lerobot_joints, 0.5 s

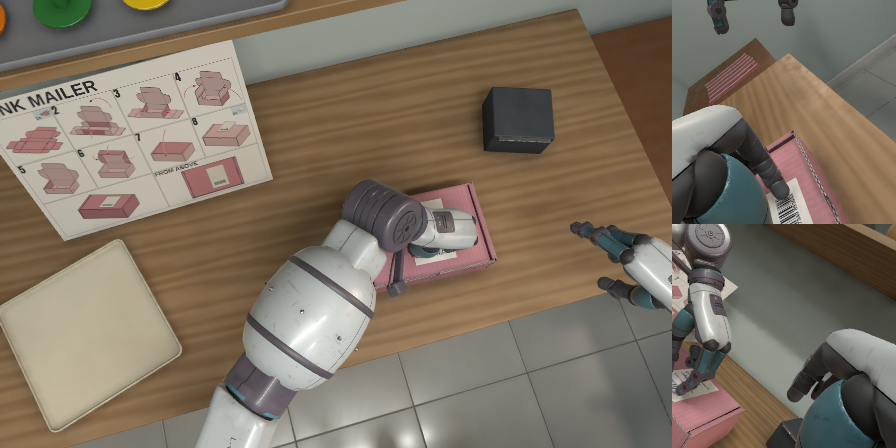R joints 145 77 -117 136 30 -40 70, 672 -228 205, 47 16 -87, 81 31 50, 60, tips 21 3 153, 21 113 155, 9 54 93. L joints 111 30 -78 84 106 -68 -46, 776 -25 94, 1 -1 -100, 8 100 -1, 16, tips 20 -32 153, 23 -83 155, 9 -54 92. Torso joints 383. Camera 619 224 1007, 26 -10 -96, -29 -96 2
{"right_j1.pos": 145.0, "right_j2.pos": 76.8, "right_j3.pos": -116.7, "right_j4.pos": 135.8, "right_j5.pos": 30.5, "right_j6.pos": -40.4, "right_j7.pos": 69.9, "right_grip.pos": 51, "right_thumb_x.pos": 20.8, "right_thumb_y.pos": 3.0, "right_thumb_z.pos": 153.3, "right_index_x.pos": 20.9, "right_index_y.pos": 113.0, "right_index_z.pos": 154.7, "right_middle_x.pos": 8.9, "right_middle_y.pos": 53.9, "right_middle_z.pos": 92.7, "left_j1.pos": 111.0, "left_j2.pos": 29.7, "left_j3.pos": -78.2, "left_j4.pos": 83.5, "left_j5.pos": 106.4, "left_j6.pos": -67.8, "left_j7.pos": -46.0, "left_grip.pos": 14, "left_thumb_x.pos": 20.5, "left_thumb_y.pos": -31.9, "left_thumb_z.pos": 153.3, "left_index_x.pos": 22.9, "left_index_y.pos": -83.1, "left_index_z.pos": 154.9, "left_middle_x.pos": 8.8, "left_middle_y.pos": -54.0, "left_middle_z.pos": 92.4, "t1.pos": 382.7}

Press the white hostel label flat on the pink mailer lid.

{"right_j1.pos": 145.0, "right_j2.pos": 76.7, "right_j3.pos": -116.7, "right_j4.pos": 135.8, "right_j5.pos": 30.9, "right_j6.pos": -40.4, "right_j7.pos": 69.8, "right_grip.pos": 50, "right_thumb_x.pos": 20.9, "right_thumb_y.pos": 3.1, "right_thumb_z.pos": 153.4, "right_index_x.pos": 20.9, "right_index_y.pos": 113.3, "right_index_z.pos": 154.7, "right_middle_x.pos": 8.9, "right_middle_y.pos": 53.4, "right_middle_z.pos": 92.3, "left_j1.pos": 111.4, "left_j2.pos": 27.8, "left_j3.pos": -77.5, "left_j4.pos": 78.7, "left_j5.pos": 107.5, "left_j6.pos": -69.3, "left_j7.pos": -48.7, "left_grip.pos": 13, "left_thumb_x.pos": 22.3, "left_thumb_y.pos": -33.0, "left_thumb_z.pos": 153.2, "left_index_x.pos": 22.8, "left_index_y.pos": -83.6, "left_index_z.pos": 154.9, "left_middle_x.pos": 8.8, "left_middle_y.pos": -54.0, "left_middle_z.pos": 92.5, "t1.pos": 383.5}
